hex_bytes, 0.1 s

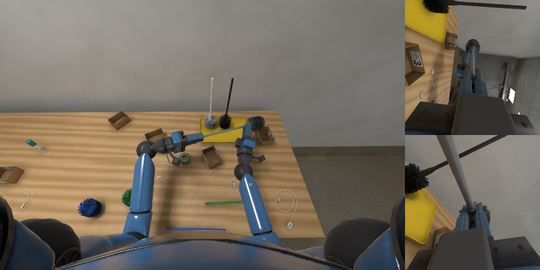R 213 616 474, 21 -7 98, 19 -98 -11, 15. L -10 580 394, 92 14 37, 17 -99 -4, 9. Base. Head 0 55. Camera 1641, 0 82 57, 100 0 0

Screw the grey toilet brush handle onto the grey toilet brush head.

800800800800800800FFC8007FC8018157FCADEFFF800800800800800
